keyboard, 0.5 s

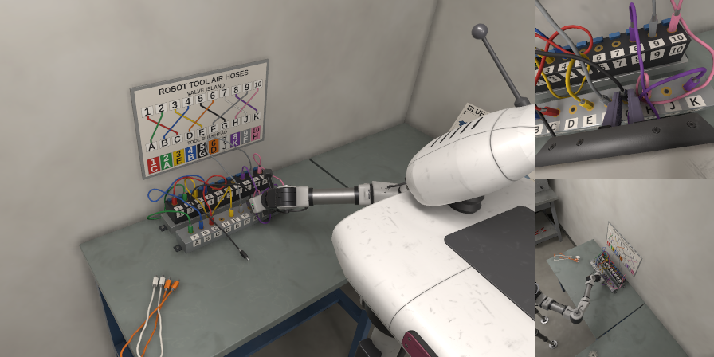R 2 948 1138, -45 63 63, 81 -1 59, 12. Base. Camera 1025, 3 60 80, 100 -6 0

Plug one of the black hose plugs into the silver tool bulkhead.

> a1 f21 w1 x12
